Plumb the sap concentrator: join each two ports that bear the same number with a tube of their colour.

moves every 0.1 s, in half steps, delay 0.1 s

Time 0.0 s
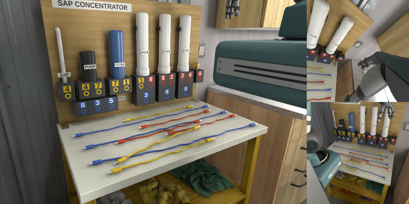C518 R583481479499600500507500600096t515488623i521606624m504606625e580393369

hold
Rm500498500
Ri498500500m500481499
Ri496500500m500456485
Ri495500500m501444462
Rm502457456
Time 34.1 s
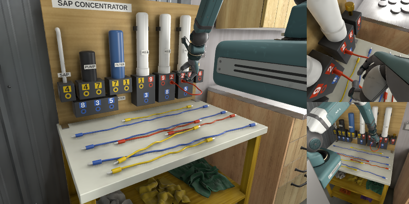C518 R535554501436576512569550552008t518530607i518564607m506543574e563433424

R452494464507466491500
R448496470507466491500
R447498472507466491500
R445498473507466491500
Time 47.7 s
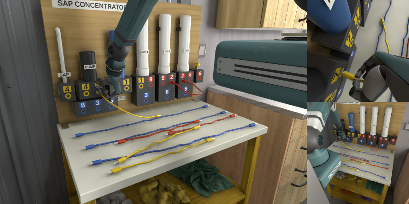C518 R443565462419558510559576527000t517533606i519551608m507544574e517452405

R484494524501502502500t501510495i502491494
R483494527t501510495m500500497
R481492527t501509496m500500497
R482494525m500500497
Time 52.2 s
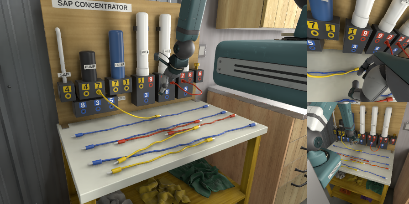C518 R510568461470594486496513599008t517531607i518563608m506543574e544432416

R526552504514472481500
R523552503514472481500
R519550505515472483500
R519550505515472483500
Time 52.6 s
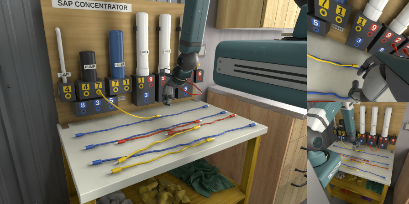C518 R516580462485599491476505597008t517531607i518563608m506543574e544441421

R517546504513474484500
R514540503511478485500
R511530500509482490500
R507518501506488493500
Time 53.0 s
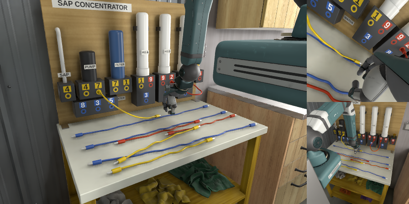C518 R519588463497600498460500592008t517531607i518563608m506543574e543449425

R503510501503494497500
hold
hold
R500498500500500500500
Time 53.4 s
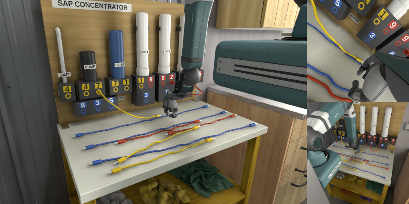C518 R520590463498600499458500591008t517531607i518563608m506543574e543450425

R499498503502498499500
R495496509503494497500
R490494517504490494500
R486492528507484491500
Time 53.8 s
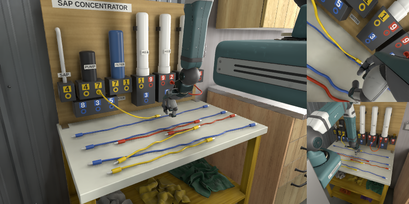C518 R519589465501600501454499589008t517531607i518563608m506543574e543450425

R480488539510478487500
R474486546513474484500
R471486549513472484500
R471490549515472483500
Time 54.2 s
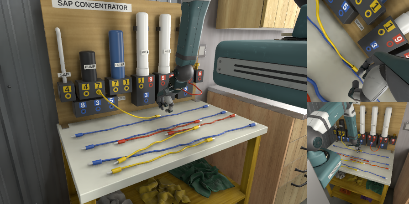C518 R514586475511599511438498578008t517531607i518563608m506543574e542450425

R473500548515472483500
R474510546515474485500
R477516538513476486500
R482520529511480489500
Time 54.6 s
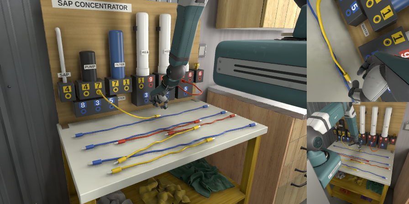C518 R509588485519595524424499564008t517531607i518563608m506543574e540456425

R487516521508486492500
R492510512505492496500
hold
R498500501
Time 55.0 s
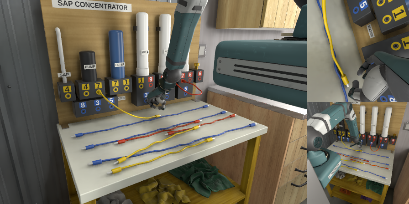C518 R507590488521593529419500559008t517531607i518563608m506543574e539460426

hold
hold
R499516503498496496500
R496532506495494493500
R496540506493494490500
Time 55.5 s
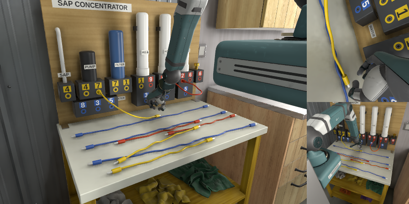C518 R506595489524593527418504557008t517531607i518563608m506543574e539463426

R495540504493492490500
R498532501495494493500
R498522501496496495500
R493510505
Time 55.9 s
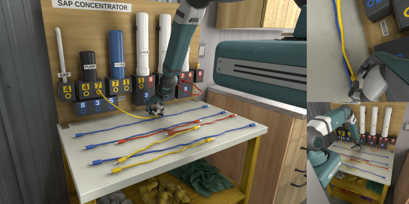C518 R506601490528593525416511553008t517531607i518563608m506543574e538470427

R487502510500498500500
R483502511
R483506511
R490506507
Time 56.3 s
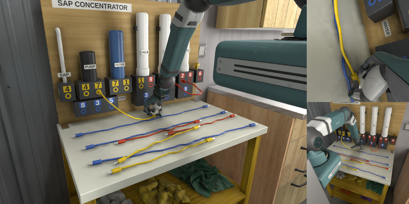C518 R503601492527593525416511553008t517530607i518563608m506543574e537473427

hold
hold
R500500500
hold
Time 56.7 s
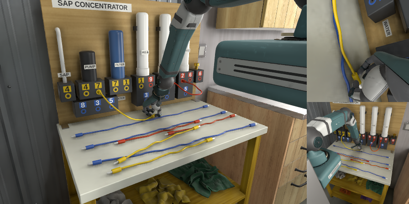C518 R502602492527593525416510553008t517530607i518563608m506543574e537473427

Rt500505500i500495500
R500502500
R501504502
Rt500498500i500497500
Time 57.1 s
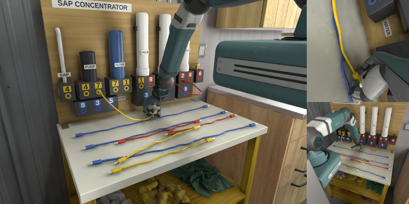C518 R502602492527593525416510553003t517534607i518560608m506543574e537474427

R502504499499498498500t500499499i500498499m500500499
R501504497503492497500t501502498i501496498m500500497
R503504497508486492500t501505497i501496497
R504502494511480489500i501496498m500500497
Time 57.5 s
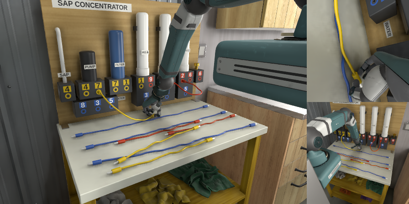C518 R502602492528591529413511548003t518533606i519558607m506543572e537474427

R505502491512476486500t500506498m500500497
R506502489516476487500t500505498i500495499m500500497
R507502486519476490500m500500497
R508502488522478491500m500500497
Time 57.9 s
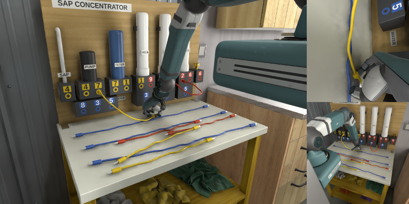C518 R503601491529585545407514534002t518534606i518558608m506543569e536472426

R507502491523478492500
R504504494521482493500m500500497
R501504497516486496500
R502502499509492496500
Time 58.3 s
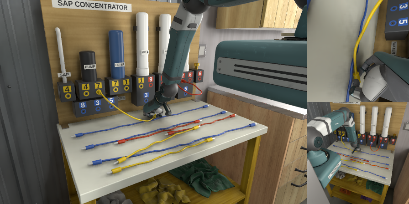C518 R504601490526575561404514524002t518534606i518558608m506543565e535473426

R502502499i501495497m500501498
R502502499500500500500
hold
hold
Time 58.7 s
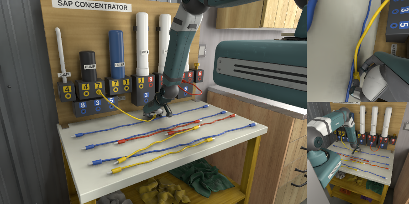C518 R504601490526575561404514523003t518534606i518558608m506544563e535473426

Rt500507497i501493497
R500500500t501512494i502489494m500500501
R500486500t502516491i503485491
R500466500500496496500t502515492i503486492m500501500
R497440499501492491500t501511494i502489494m500501498
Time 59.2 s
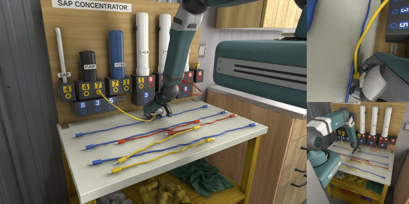C518 R504599490526575561404514523003t518534606i519558608m506544564e535470425

R497424497498488486500t500508496i501492496
R495410498497486484500t501509496
R492402497497484482500t501511495i502490495
R486400493497480482500t501513493i502488493
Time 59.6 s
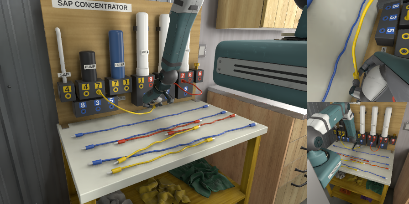C518 R503582489527572563404524514003t518534606i518558608m506545562e536452422

R479404485499478481500t501514492i503487492
R465414474497474482500t501516491i503485491
R451428462497472482500t502517490i504484490
R438454452497470484500
